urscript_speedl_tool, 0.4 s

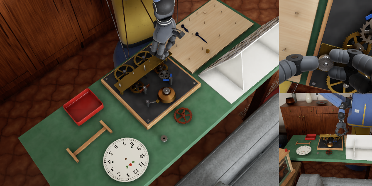R 13 1019 847, 0 100 0, -60 0 -80, 15, tips 0 -22 158, 15 15 160, -15 15 159. Camera 1929, -8 84 53, 100 10 0

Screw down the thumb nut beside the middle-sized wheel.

speedl(in_tool([0.001, 0.000, 0.000, 0.00, 0.01, 1.80]), a=5)
rq_move(255)
set_thumb([0.000, 0.000, 0.000])
set_index([0.000, 0.000, 0.000])
set_middle([0.000, 0.000, 0.000])
